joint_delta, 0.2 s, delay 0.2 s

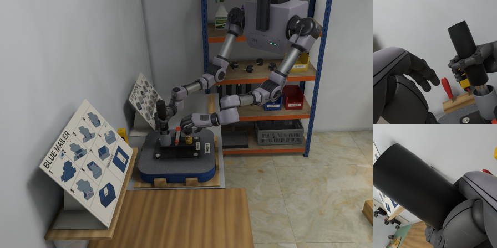R joints 28 1 63 86 -24 5, 730 -125 282, 50 87 -1, 87 -50 0, 0, tips 16 40 120, 21 52 122, 5 46 121, -11 48 119, -37 88 109. L joints 32 -9 72 53 -59 -47, 671 6 276, 24 -57 -78, -63 52 -57, 60, tips 15 -9 125, 24 -85 126, 5 -85 125, -14 -85 122, -36 -85 110. Torso joints 567. Base. Camera 1555 1049 1143, -54 -66 -52, -74 67 -7

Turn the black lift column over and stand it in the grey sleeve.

R497507479555497451500t499519492i499490495m500498499r500497499l500499500 L498500503499499502499t500500500i500500500m500500500r500500500l500500500 B500500500
